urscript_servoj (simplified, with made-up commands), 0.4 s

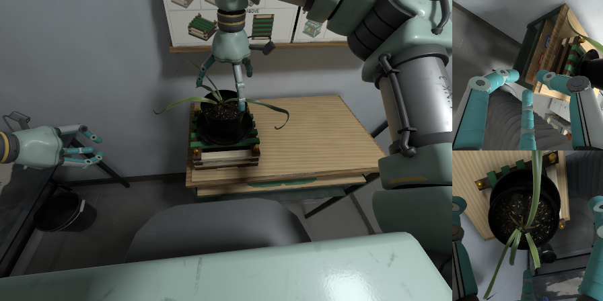R joints 108 18 -89 84 -116 121 73, 520 -57 424, 0 -1 -100, -67 74 -1, 142, tips 0 -93 140, 80 46 140, -81 47 140. L joints 100 93 -95 137 103 -66 -146, 398 334 341, 53 -34 -78, 68 -38 63, 30, tips 0 23 146, 20 -11 147, -19 -11 146. Torso joints 432. Base. Head -6 54. Camera 98 -3 707, 58 -6 -82, -10 -100 0
right: servoj([1.8795, 0.3134, -1.5574, 1.4593, -2.0218, 2.1141, 1.2739])
right: rq_move(0)
right: set_thumb([0.000, -0.093, 0.140])
right: set_index([0.080, 0.046, 0.140])
right: set_middle([-0.081, 0.047, 0.140])
left: servoj([1.7464, 1.6261, -1.6538, 2.3940, 1.7939, -1.1441, -2.5489])
left: rq_move(202)
left: set_thumb([0.000, 0.023, 0.146])
left: set_index([0.020, -0.011, 0.147])
left: set_middle([-0.019, -0.011, 0.146])
set_torso([0.432])
set_base([0.000, 0.000, 0.0000])
set_head([-0.0988, 0.9509])

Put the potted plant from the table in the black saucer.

right: servoj([1.9193, 0.5955, -1.5279, 1.8015, -1.9866, 2.1539, 1.3238])
right: set_index([0.081, 0.046, 0.139])
left: servoj([1.7461, 1.6267, -1.6542, 2.3923, 1.7951, -1.1432, -2.5521])
left: set_thumb([0.000, 0.022, 0.147])
left: set_middle([-0.019, -0.012, 0.146])
set_base([0.000, 0.000, -0.0002])
